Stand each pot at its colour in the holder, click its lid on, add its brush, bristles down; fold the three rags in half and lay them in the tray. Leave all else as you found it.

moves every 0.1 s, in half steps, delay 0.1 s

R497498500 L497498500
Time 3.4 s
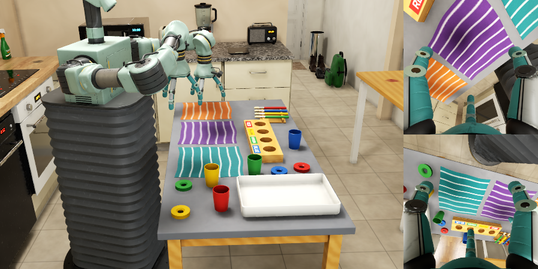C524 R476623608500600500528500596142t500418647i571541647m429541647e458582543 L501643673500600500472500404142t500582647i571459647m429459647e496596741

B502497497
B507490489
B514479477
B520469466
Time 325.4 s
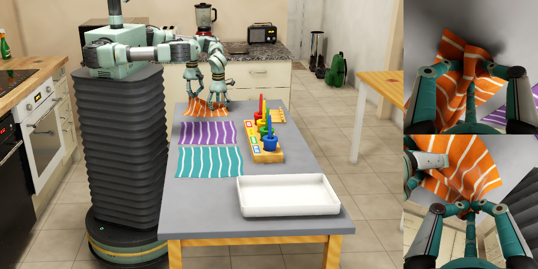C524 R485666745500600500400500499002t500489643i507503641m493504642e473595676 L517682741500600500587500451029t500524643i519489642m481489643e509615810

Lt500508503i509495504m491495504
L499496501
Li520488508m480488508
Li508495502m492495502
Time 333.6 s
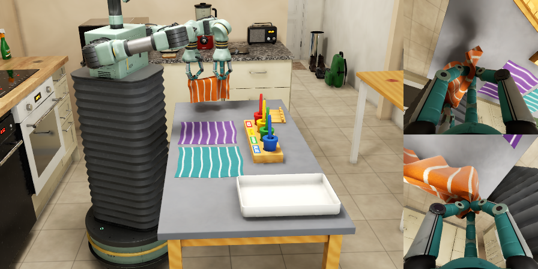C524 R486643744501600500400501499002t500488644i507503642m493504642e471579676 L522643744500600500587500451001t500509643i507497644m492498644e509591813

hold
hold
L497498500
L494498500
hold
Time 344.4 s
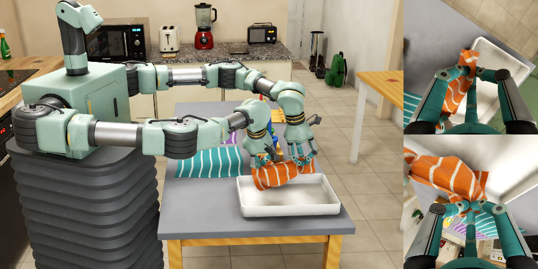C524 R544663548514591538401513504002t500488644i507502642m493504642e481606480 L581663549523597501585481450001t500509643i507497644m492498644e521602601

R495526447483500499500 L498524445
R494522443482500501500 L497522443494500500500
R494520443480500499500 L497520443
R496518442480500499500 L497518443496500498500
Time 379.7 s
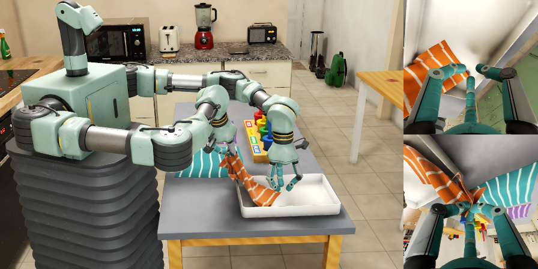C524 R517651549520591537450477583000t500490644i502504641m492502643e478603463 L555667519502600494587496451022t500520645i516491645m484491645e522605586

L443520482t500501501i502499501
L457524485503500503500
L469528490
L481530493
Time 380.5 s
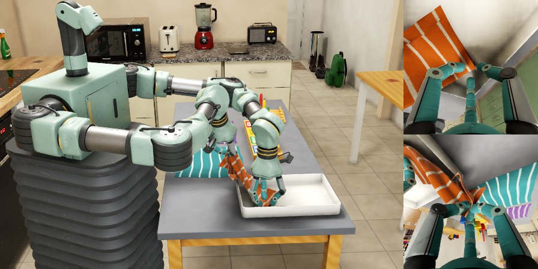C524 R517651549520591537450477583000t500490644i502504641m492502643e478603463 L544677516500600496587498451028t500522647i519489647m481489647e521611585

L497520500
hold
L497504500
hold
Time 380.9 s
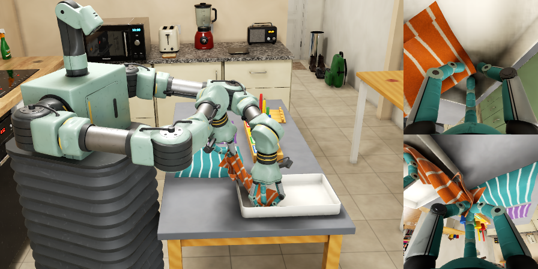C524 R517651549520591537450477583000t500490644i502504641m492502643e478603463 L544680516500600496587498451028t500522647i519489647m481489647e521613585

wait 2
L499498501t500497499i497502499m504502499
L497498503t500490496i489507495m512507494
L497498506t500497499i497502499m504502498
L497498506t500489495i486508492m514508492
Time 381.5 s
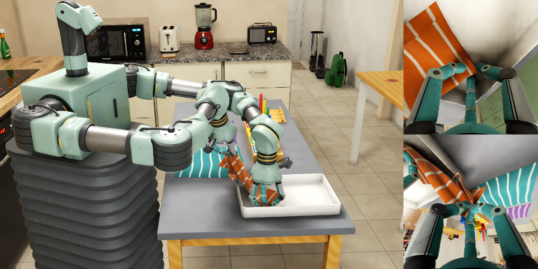C524 R517651549520591537450477583000t500490644i502504641m492502643e478603463 L544680516500600496587498451014t500516645i513493644m488493644e521613585

L497496506t500480489i476514483m523513483
L497496506t500475484i471516475m529517476
Lt500481488i474513479
L497498506m528513478
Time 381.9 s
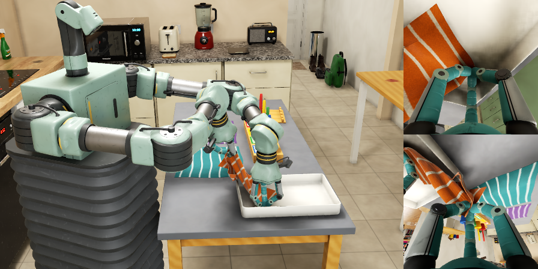C524 R517651549520591537450477583000t500490644i502504641m492502643e478603463 L544680518500600496587498451000t500507641i507498641m491498641e521613586

hold
L497498506t500482488
L497498506i474512478
L497498506
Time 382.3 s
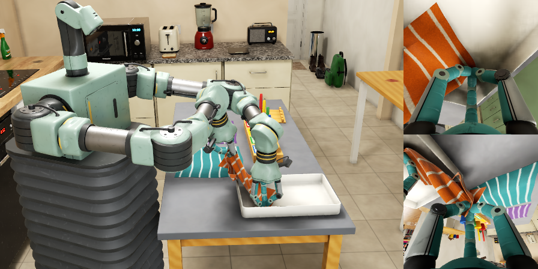C524 R517651549520591537450477583000t500490644i502504641m492502643e478603463 L544680518500600496587498451000t500507641i507498641m491498642e521613587

L497498506
L497498506
hold
hold
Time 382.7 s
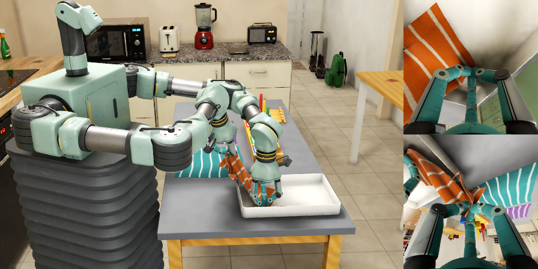C524 R517651549520591537450477583000t500490644i502504641m492502643e478603463 L544680519500600496587498451000t500507641i507498641m491498642e521613588

hold
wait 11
R497496497 L497488500
R497494497 L497478500t500488492i479509484m523510483
R496490496 L501466501t500505500i497499498m505500497
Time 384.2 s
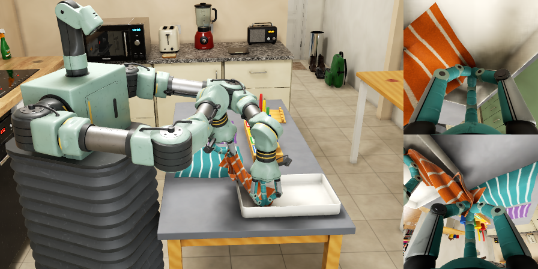C524 R517651549520591537450477583000t500490644i502504641m492502643e478603463 L544679520500600496587498451000t500507641i507498641m491498642e521612588

R495484494499500499500 L506458503t500522505i516488505m485489504
R494470484496498493500 L512456508498496507500t500525506i522485506m481486505
R493454474495496488500 L521458514497492511500t500521504i522486505m480487504
R493440466492494485500 L527460518494490517500t500508501i511493502m490493502
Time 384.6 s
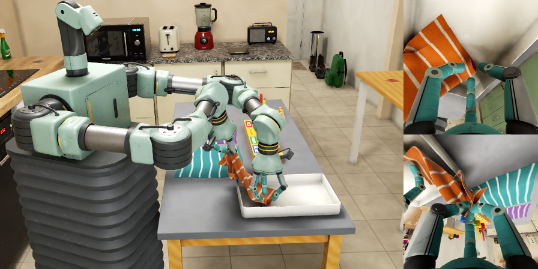C524 R517647547523591536448480583000t500490644i502504641m492502643e478600461 L546672521497600495588500453044t500531647i525486646m475486646e521608589

R493434460492492485500 L533462521494490517500m497498500
R493432460492492485500 L533464524493488519500
R492434459492492485500 L533464524495488518500
R491436460492492485500 L524466524495488518500
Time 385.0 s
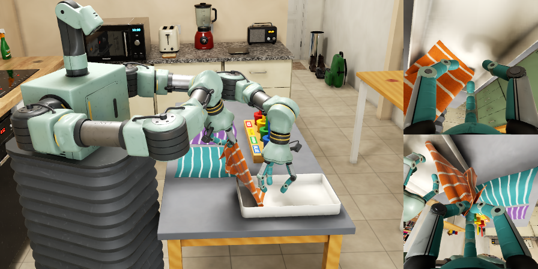C524 R516636540529590533443488582000t500490644i502504641m492502643e476591456 L552667525487599491591509459050t500533647i529483647m472484646e522605590

R491438460492492485500 L516468523493490519500
R489438461492492485500 L505470523492490521500
R489440461492492485500 L497472524493490522500
R488444460494492484500 L489476524495490524500
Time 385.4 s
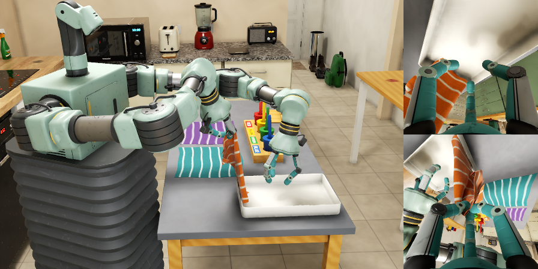C524 R515626534535589530439497579000t500490644i502504641m492502643e472582450 L554662528475596486591518463050t500533647i529483647m472484646e522604591

R489446458494492484500 L485478525495492524500
R489446458492492485500 L479480524493492525500
R489448461494492487500 L479480522493492522500
R490456468495494488500 L482482519493494519500
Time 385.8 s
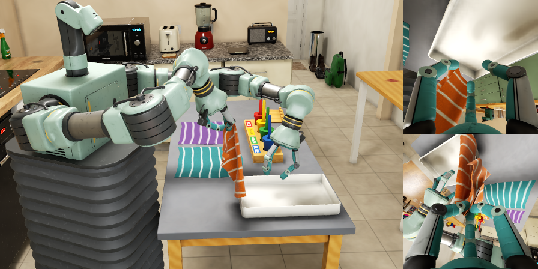C524 R514617527542586528435506576000t500490644i502504641m492502643e468576445 L551658532463591481590530467050t500533647i529483647m472484646e522603593

R491468476496496493500 L487486515496496514500
L488490508
R496490493499498499500
hold
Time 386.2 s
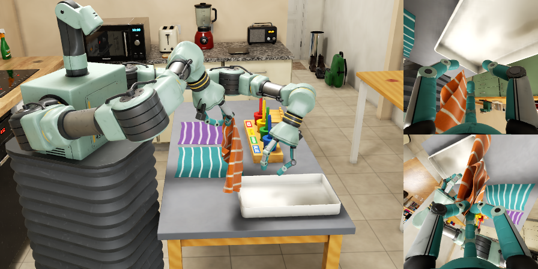C524 R514613524544586528434509575000t500490644i502504641m492502643e466574442 L550657534458588479588535468050t500533647i529483647m472484646e522603594

hold
hold
hold
hold
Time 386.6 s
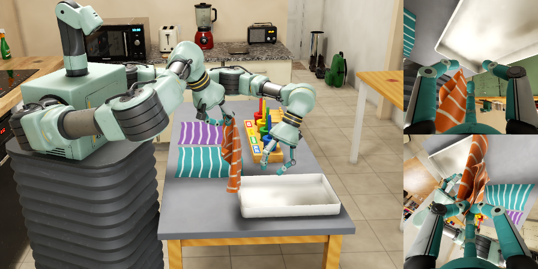C524 R514613524544585528434509574000t500490644i502504641m492502643e465573442 L550657534458588479588535468050t500533647i529483647m472484646e522603594

hold
hold
hold
hold
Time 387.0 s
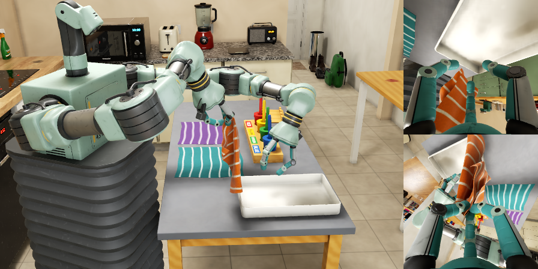C524 R514613524544585528434509574000t500490644i502504641m492502643e465573442 L550657534458588479588535468050t500533647i529483647m472484646e522603594

hold
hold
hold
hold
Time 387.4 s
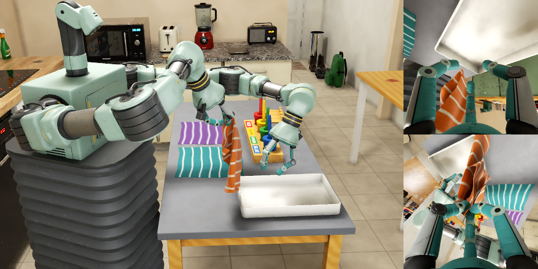C524 R514613524544585528434509574000t500490644i502504641m492502643e465573442 L550657534458588479588535468050t500533647i529483647m472484646e522603594

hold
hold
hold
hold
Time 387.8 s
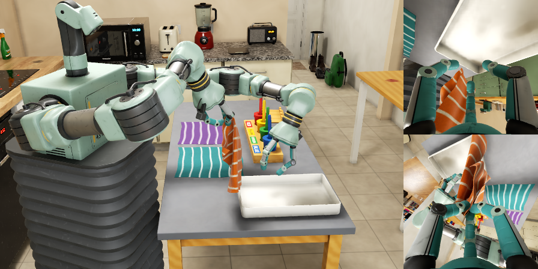C524 R514613524544585528434509574000t500490644i502504641m492502643e465574442 L550657534458588479588535468050t500533647i529483647m472484646e522603594

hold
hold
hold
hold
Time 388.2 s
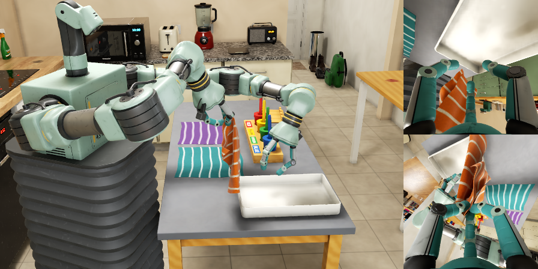C524 R514613524544585528434509574000t500490644i502504641m492502643e465574442 L550657534458588479588535468050t500533647i529483647m472484646e522603594

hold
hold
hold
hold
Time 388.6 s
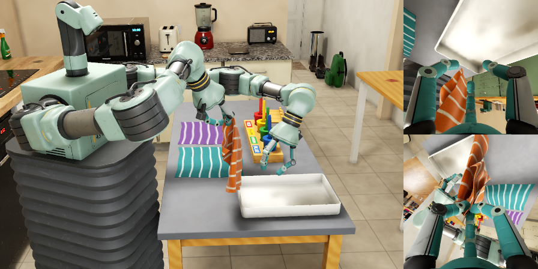C524 R514613524544585528434509574000t500490644i502504641m492502643e465574442 L550657534458588479588535468050t500533647i529483647m472484646e522603594

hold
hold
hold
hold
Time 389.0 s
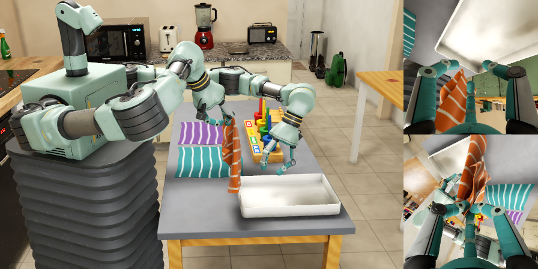C524 R514613524544585528434509574000t500490644i502504641m492502643e465574442 L550657534458588479588535468050t500533647i529483647m472484646e522603594

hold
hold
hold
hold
